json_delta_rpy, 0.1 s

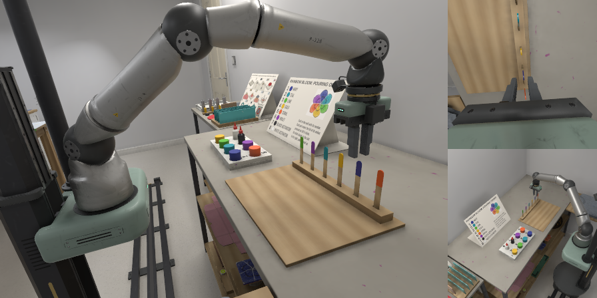R 650 -241 148, -1 1 -100, 100 0 -1, 22. Base. Camera 208 -686 383, 24 91 -33, 95 -29 -11

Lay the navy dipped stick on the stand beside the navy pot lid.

{}
